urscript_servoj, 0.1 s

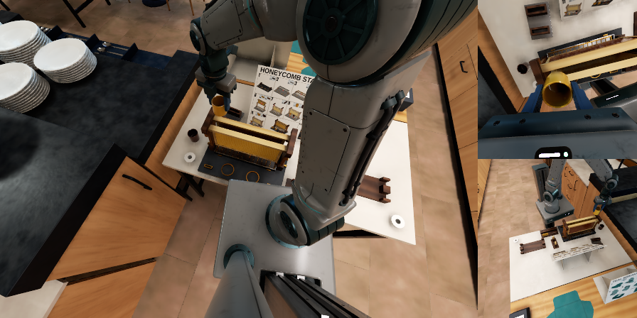R joints -33 14 8 112 -2 55 63, 388 281 1124, -1 0 -100, -35 -94 0, 50. Torso joints 612. Base. Head 8 66. Camera -16 158 1600, 40 6 -91, 14 -99 0
servoj([-0.5822, 0.2420, 0.1455, 1.9569, -0.0374, 0.9520, 1.0996])
rq_move(140)
set_torso([0.612])
set_base([0.000, 0.000, 0.0000])
set_head([0.1394, 1.1504])

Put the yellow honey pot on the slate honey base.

rq_move(163)
set_base([-0.052, 0.001, -0.0318])
set_head([0.1367, 1.1480])
